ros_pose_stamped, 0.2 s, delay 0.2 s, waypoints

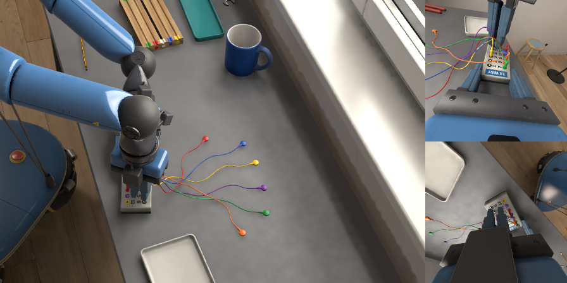R 663 -113 52, 0 0 -100, -99 -14 0, 10. L 619 -50 21, 44 -81 -39, -88 -47 0, 60. Camera 1061 -761 1205, -22 57 -79, 90 44 6
right_pose: {position: {x: 0.6633, y: -0.1126, z: 0.0524}, orientation: {x: 0.757, y: -0.654, z: -0.001, w: 0.002}}
right_gripper: {position: 0.0102}
left_pose: {position: {x: 0.6186, y: -0.0496, z: 0.0211}, orientation: {x: 0.715, y: -0.428, z: 0.475, w: 0.284}}
left_gripper: {position: 0.0595}

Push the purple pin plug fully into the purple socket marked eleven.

right_pose: {position: {x: 0.6639, y: -0.1050, z: 0.0450}, orientation: {x: 0.762, y: -0.648, z: 0.001, w: 0.000}}
left_pose: {position: {x: 0.6173, y: -0.0495, z: 0.0111}, orientation: {x: 0.719, y: -0.430, z: 0.469, w: 0.281}}
left_gripper: {position: 0.0496}
